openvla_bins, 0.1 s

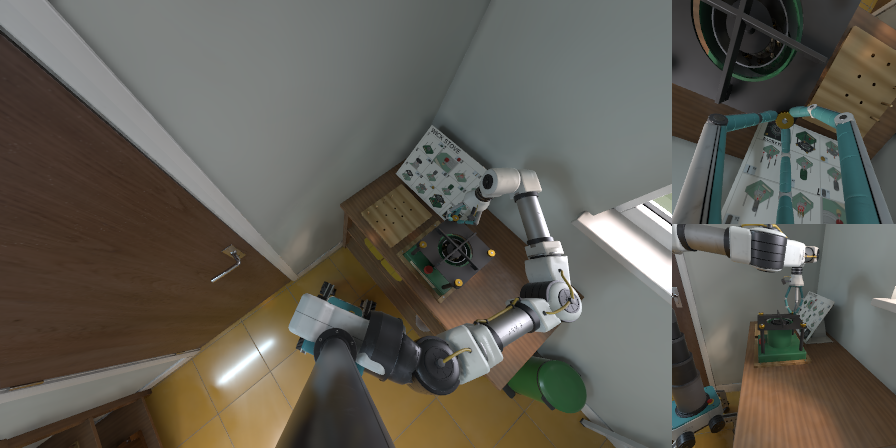R 505 -26 1016, 1 37 93, -53 -79 31, 23, tips 0 -18 198, 19 5 199, -12 11 198. Base. Camera 1137, -1 -37 -93

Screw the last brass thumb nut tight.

128 128 128 128 128 128 37 128 126 128 129 129 128 127 129 128 128 128 128
